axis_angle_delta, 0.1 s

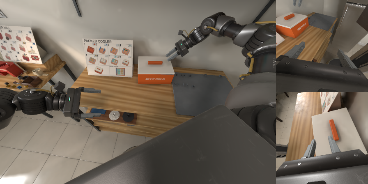R 578 -474 226, 30 64 -71, 91 -42 1, 42. L 400 49 225, -14 -89 -43, -97 21 -13, 110. Base. Camera 118 -31 597, 56 -25 -79, -41 -91 0

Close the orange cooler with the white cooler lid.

done
